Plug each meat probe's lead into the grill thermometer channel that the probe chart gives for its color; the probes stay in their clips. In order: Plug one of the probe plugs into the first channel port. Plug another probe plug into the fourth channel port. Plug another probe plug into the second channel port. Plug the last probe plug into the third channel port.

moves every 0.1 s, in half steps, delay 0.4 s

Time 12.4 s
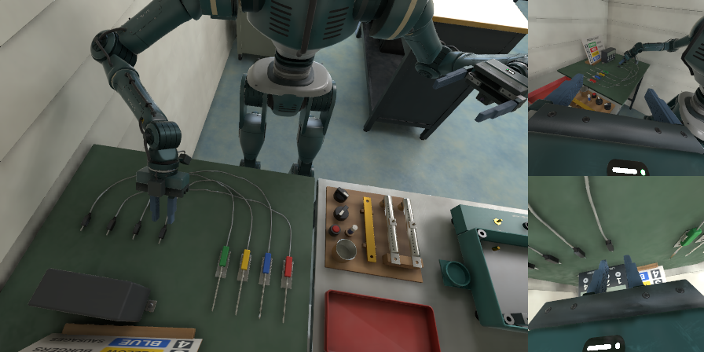C559 R444654303490577437599500484028e409606400 L608590352408518465466512593110e646621433

R500500500502500501500
hold
hold
hold
hold
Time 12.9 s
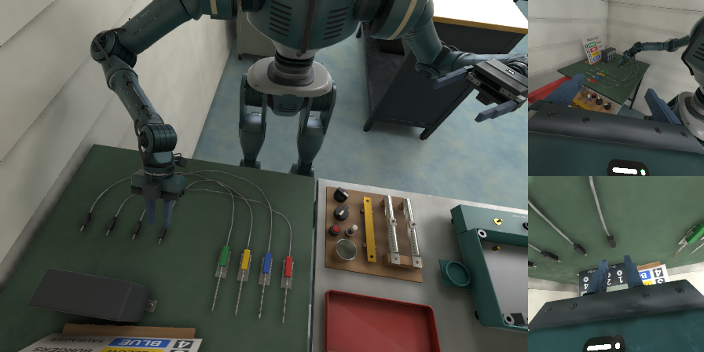C559 R443654302490577437599500484028e409606400 L608590352408518465466512593110e646621433

R499510497
R496520494
R497528492
R497530492497500501500
R497530492
R498528495
R500524496
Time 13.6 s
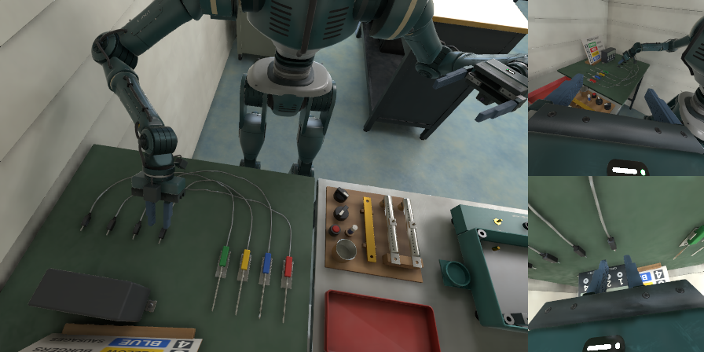C559 R442657301490578438599500484028e410607399 L608590352408518465466512593110e646621433

R499518497
R498512499
R500506500
hold
hold
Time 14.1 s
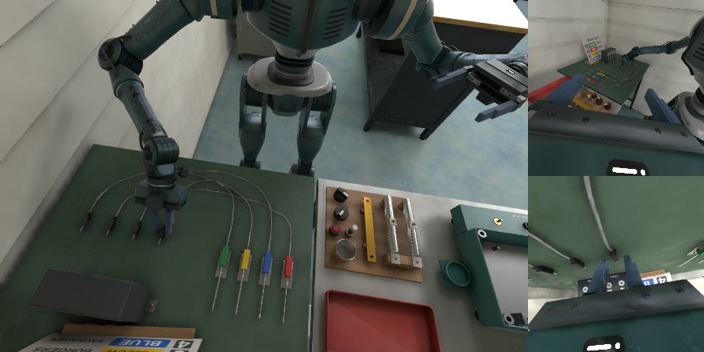C559 R442664299489577437599500484028e412611399 L608590352408518465466512593110e646621433

R500500500500502500472
hold
R500500500500500500500
hold
hold
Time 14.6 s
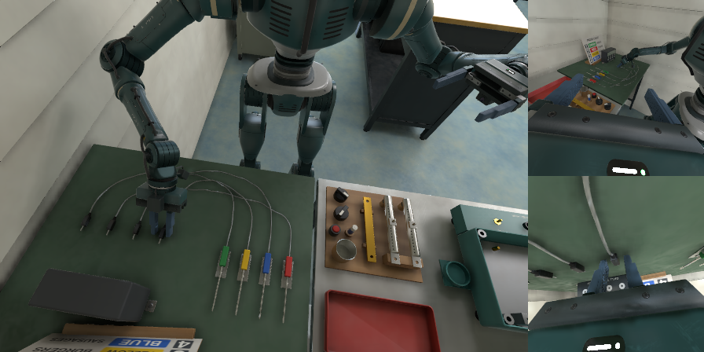C559 R442666299489577437599500483025e412611399 L608590352408518465466512593110e646621433

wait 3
R499492497
R499480493
R496468485
R494464477
R487472467
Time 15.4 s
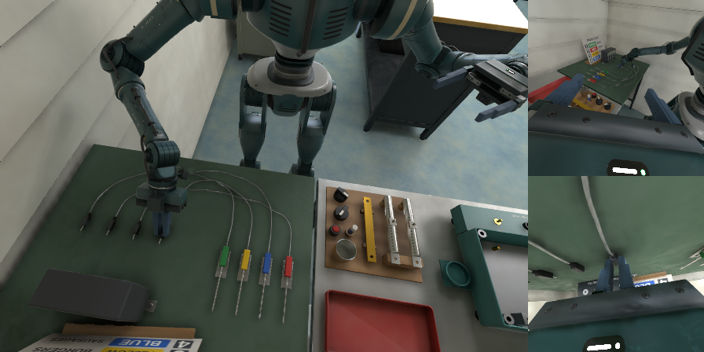C559 R442665299489577437599500483011e412611399 L608590352408518465466512593110e646621433

R484486459500498500500
R485494453e510494470
R485500453
R489502454
R493502459
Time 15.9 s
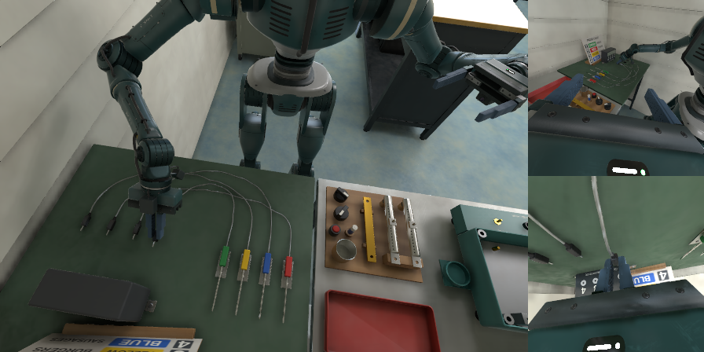C559 R440658293489577437599500483011e413609394 L608590352408518465466512593110e646621433

R494500466
R496500476
R497498483
R499500488
R499500493
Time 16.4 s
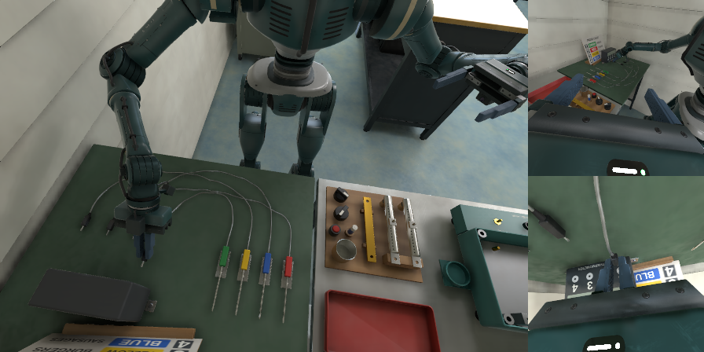C559 R437658281490577437599500484011e418609386 L608590352408518465466512593110e646621433

R498500495
hold
hold
hold
hold
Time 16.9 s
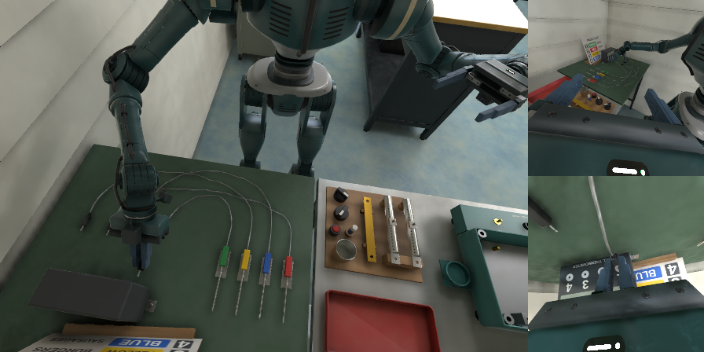C559 R436658278490577437599500484011e420609384 L608590352408518465466512593110e646621433

hold
R499500502
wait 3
R499500497
R496500494
R498500490
R499500488
R499500488
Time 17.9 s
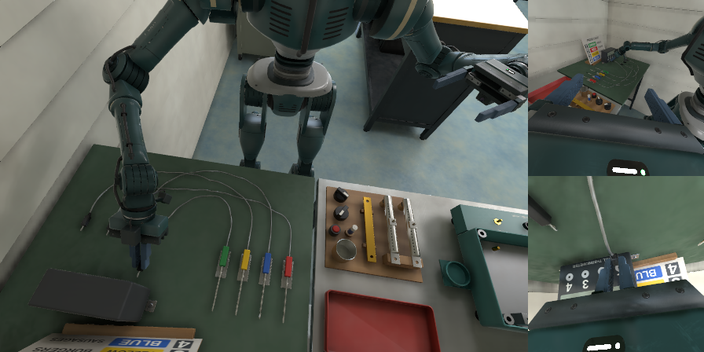C559 R436658278490577437599500484011e420609384 L608590352408518465466512593110e646621433

R498500490
R498500490
R499500488
R497500487
R499500488
